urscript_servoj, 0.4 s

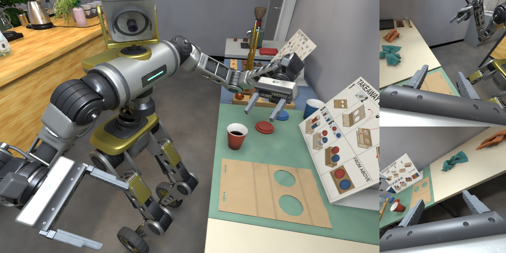R joints -27 33 76 144 -81 87 1, 281 -360 259, 80 35 -48, 26 -93 -25, 93. L joints 48 35 -25 99 111 -88 124, 427 88 263, -14 -89 -44, -97 22 -14, 69. Torso joints 350. Base. Camera 504 -450 612, -40 67 -62, 86 51 0
servoj([-0.4672, 0.5702, 1.3246, 2.5055, -1.4127, 1.5226, 0.0101]) # right
rq_move(39) # right
servoj([0.8388, 0.6146, -0.4332, 1.7347, 1.9393, -1.5404, 2.1572]) # left
rq_move(94) # left
set_torso([0.350])
set_base([0.000, 0.000, 0.0000])

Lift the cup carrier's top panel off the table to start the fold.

servoj([-0.4449, 0.5694, 1.1582, 2.4899, -1.4361, 1.4761, -0.1155]) # right
rq_move(111) # right
servoj([0.8504, 0.7222, -0.4666, 1.9385, 1.6267, -1.3886, 2.2921]) # left
rq_move(126) # left
set_base([0.000, 0.000, 0.0001])
